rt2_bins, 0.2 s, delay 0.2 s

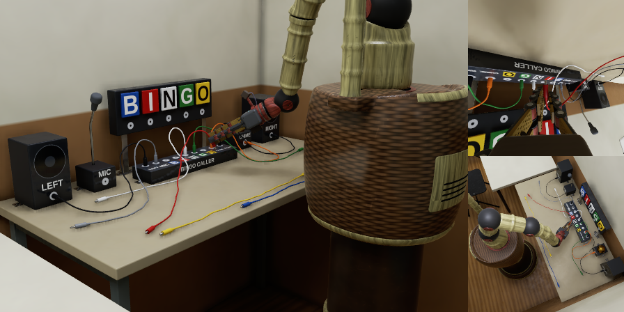R 630 51 903, 65 58 -49, -64 77 6, 10. Base. Camera -696 1089 1308, 73 -62 -27, -65 -76 0

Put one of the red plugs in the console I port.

0 145 146 122 141 100 111 255 128 128 128
